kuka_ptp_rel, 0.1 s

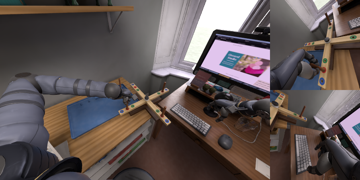R joints 112 71 -124 110 -106 41 -150, 538 -322 183, 0 0 -100, 95 30 0, 42, tips 15 8 124, 15 86 125, 7 44 74, -10 40 66, -22 39 59. L joints 90 57 -103 128 45 -69 79, 485 191 162, 0 0 -100, -100 4 0, 7, tips 14 -34 124, 24 -53 125, 6 -58 125, -10 -42 59, -22 -41 53. Torso joints 701. Base. Head 17 43. Camera 130 24 638, 70 22 -68, 30 -96 0

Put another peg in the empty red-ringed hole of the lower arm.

R: GRIP(41.8)
L: GRIP(0.0)
L: SET_thumb({thumb_x -0.2, thumb_y 2.0, thumb_z 1.0})
L: SET_index({index_x 0.4, index_y -1.0, index_z 0.4})
L: SET_middle({middle_x 0.0, middle_y -1.6, middle_z 0.4})
